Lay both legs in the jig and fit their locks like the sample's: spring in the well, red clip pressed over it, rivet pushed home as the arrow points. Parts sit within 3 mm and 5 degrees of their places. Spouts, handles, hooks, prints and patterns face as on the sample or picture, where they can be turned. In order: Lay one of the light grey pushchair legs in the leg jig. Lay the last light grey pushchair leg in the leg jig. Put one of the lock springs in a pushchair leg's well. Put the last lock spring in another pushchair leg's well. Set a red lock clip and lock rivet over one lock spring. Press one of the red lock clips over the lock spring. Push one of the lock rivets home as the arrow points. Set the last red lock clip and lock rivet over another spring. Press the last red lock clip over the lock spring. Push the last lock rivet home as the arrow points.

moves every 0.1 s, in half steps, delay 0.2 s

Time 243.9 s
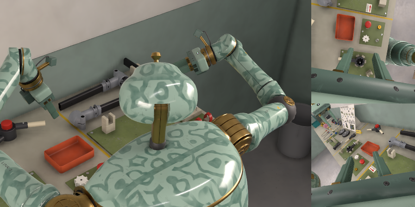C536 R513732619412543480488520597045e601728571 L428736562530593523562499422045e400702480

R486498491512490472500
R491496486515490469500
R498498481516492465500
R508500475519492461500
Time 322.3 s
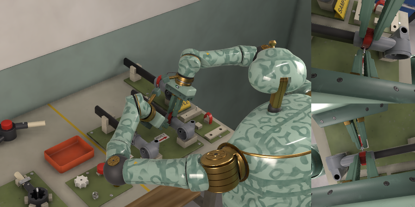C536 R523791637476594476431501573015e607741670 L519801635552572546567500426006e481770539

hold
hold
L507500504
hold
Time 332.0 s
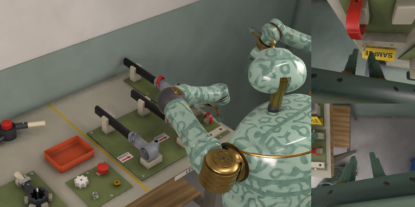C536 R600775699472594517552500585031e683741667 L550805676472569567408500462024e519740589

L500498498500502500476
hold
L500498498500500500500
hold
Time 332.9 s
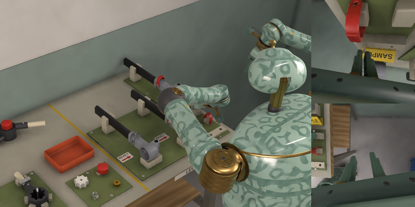C536 R600775699472594517552500585031e683741667 L550804676473569567407500462006e519740589

L498466498
L495450495498496500500
L493440492497490497500
L487432485495482493500
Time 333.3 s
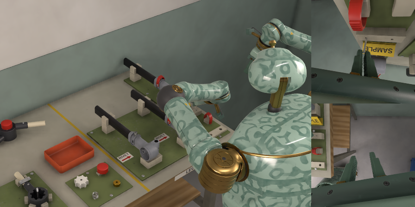C536 R600775699472594517552500585031e683741667 L549798675472570566408500461006e519735588

L480434477494476490500e495460487
L472446469492472490500e491468486
L467464464492468490500
R497498495 L464478459492466488500
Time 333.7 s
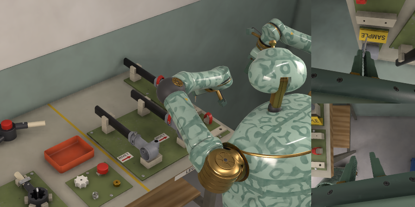C536 R600775699472594517552500585031e683741667 L545785671466574558415503447006e518727585

R492498490500502500500 L462484457490464488500
R480500479500504500500 L462488457491466486500
R466506468500506500500 L462488457491466486500
R449510452500510500500 L463488455490464488500
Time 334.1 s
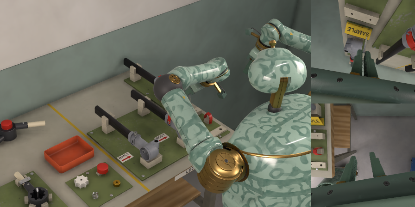C536 R598775697472594518553500585031e682741668 L537781663461581544431506427006e515722582

R438514439500512500500 L463488455490464488500
R429520431500514500500e441486526 L465488455490464488500
R425522430500514500500e427484527 L464488457490466488500
R427522431500512500500e419490525 L464488457490466488500
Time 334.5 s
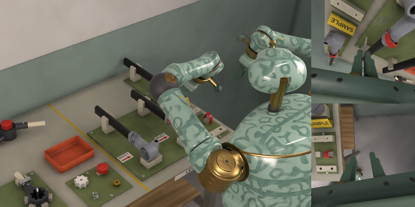C536 R585778685474594520560500580031e672739672 L529779653459587528453507412006e511719578

R429524433500512502500e418492521 L465488455491464486500
R434528436500512502500e417498516 L467488456491464486500
R442534440500512500500e417502513 L469490456491466486500
R451546452500510500500 L466492458493470484500
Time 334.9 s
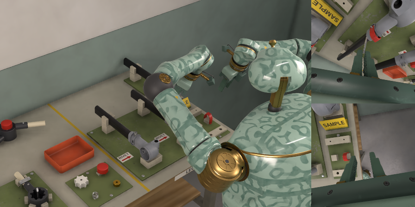C536 R570784671476594523567500574031e654737677 L522776644463592512478504402006e507718574

R461554463500508502500 L465496455498472481500
R473554474500506502500 L461504453503474478500
R482548482 L457508452506476475500
R490534488500502500500 L455512451508478471500
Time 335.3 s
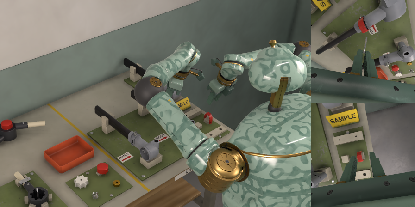C536 R561796662477594524572500569031e641741679 L513776634477597504502504400006e498719567

R495522493 L457512452511478470500e435546424
R499508496 L458514450511480470500
R500502498 L456514449511480470500
L457512452511480470500
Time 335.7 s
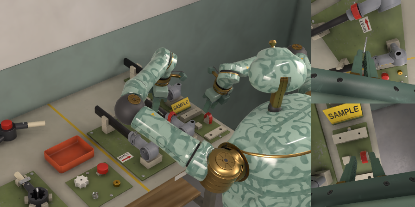C536 R560800661477594524573500569031e639744679 L503779624498600509519509402006e485727551

L457512452511480470500
L457512452511480470500
L457512452511478470500
L457512454511478470500
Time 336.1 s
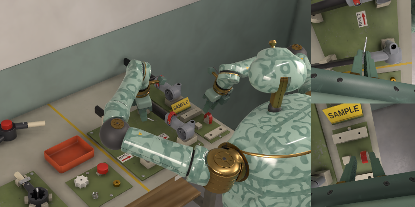C536 R560800661477594524573500569031e639744679 L495782615516597517534511407006e477737534

L455512453511480470500
L455510453511480470500
L455510453511480470500
L455508453511480470500
